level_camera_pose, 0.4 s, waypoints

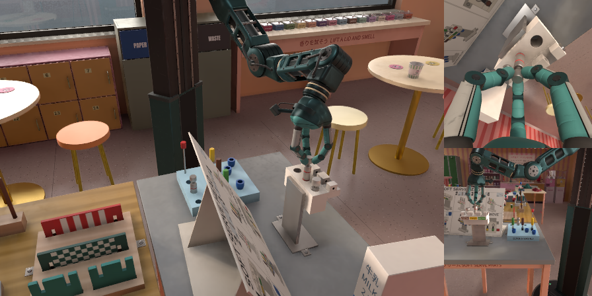R 222 486 758, 7 99 -13, 85 1 53, 11, tips 0 -15 152, 12 7 152, -11 7 152. Base. Camera 750, 0 52 86, 100 0 0
R555621440507599487585501553011t500500500i500500500m500500500 B500500500

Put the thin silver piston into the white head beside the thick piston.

R555623440506599488585501553011t501522487i473481479m526485481
